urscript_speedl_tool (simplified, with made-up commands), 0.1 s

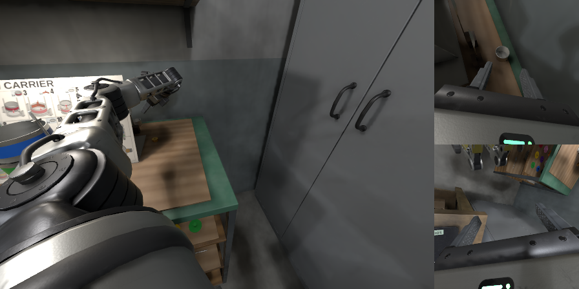R 309 87 -162, -26 85 46, -66 -50 55, 110. L -326 257 660, -72 67 19, 25 0 97, 56. Base. Head 49 35. Camera 1224, 0 58 81, 100 0 0

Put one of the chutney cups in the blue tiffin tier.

right: speedl(in_tool([0.000, 0.000, 0.000, 0.00, 0.00, 0.00]), a=5)
right: rq_move(0)
left: speedl(in_tool([0.044, -0.009, 0.096, 0.29, -0.01, -0.26]), a=5)
left: rq_move(125)
set_base([0.000, 0.000, 0.00])
set_head([0.00, 0.00])
